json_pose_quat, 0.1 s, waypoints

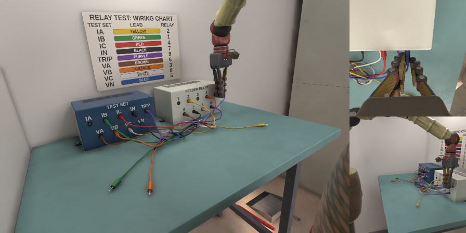R 708 -356 108, -1 0 -100, -8 -100 0, 11. Base. Camera 138 338 309, 76 -56 -32, -61 -79 -7
{"arm": {"position": [0.708, -0.356, 0.108], "rotation": [0.001, 0.999, -0.038, -0.007], "gripper": 0.011}, "base": [0.000, 0.000, 0.000]}

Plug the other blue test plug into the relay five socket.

{"arm": {"position": [0.717, -0.357, 0.110], "rotation": [-0.002, 0.999, -0.046, -0.005], "gripper": 0.006}}
